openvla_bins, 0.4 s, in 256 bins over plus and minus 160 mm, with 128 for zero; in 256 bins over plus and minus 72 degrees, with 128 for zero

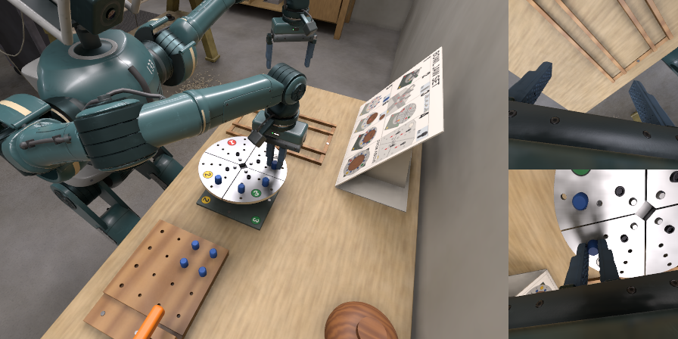R 50 -19 680, -4 67 74, -91 -33 24, 14. L 101 -316 843, -4 66 75, -99 8 -13, 106. Base. Camera 617, 5 -67 -75

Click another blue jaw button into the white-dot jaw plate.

128 125 125 128 128 128 1 128 128 128 128 128 128 246 128 128 128
